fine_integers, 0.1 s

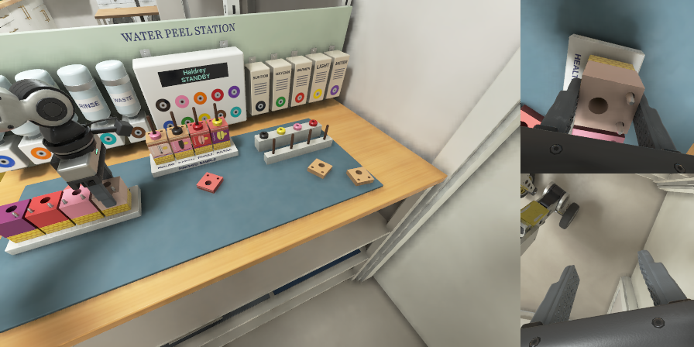R 240 -331 254, 0 0 -100, 76 -65 0, 64. L 451 310 79, 0 0 -100, -94 -34 0, 52. Base. Head -3 45. Camera 121 -5 445, 71 -4 -71, -6 -100 0
24009,-33054,25395,28484,13180,32,6388,45071,31042,7919,-25704,18024,-12,5176,0,0,0,-580,7838

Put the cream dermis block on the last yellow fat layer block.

24012,-33054,25390,28488,13175,40,6388,45073,31042,8517,-25727,18030,11,6676,1,0,-4,-585,7838
